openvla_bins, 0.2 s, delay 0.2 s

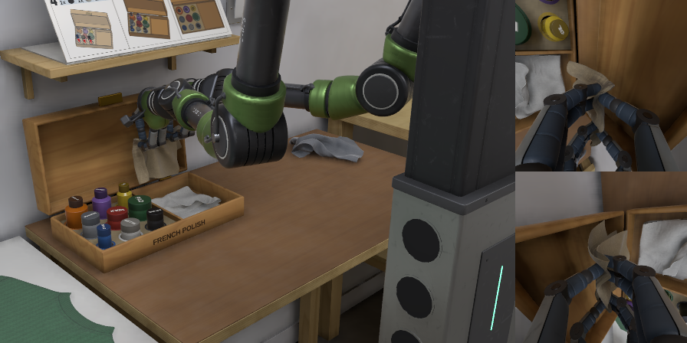R -207 -96 1590, -50 60 62, 55 77 -30, 0, tips 0 -5 142, 12 6 145, -12 7 145. L -264 -75 1540, -33 54 78, -55 -77 30, 0, tips 0 5 141, 12 -8 145, -12 -10 145. Base. Camera 1527, 1 -92 -39

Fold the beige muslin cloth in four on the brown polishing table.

136 145 126 125 129 126 0 128 128 128 128 128 128 128 128 128 136 144 126 126 129 127 1 128 128 128 128 128 128 128 128 128 128 128 128
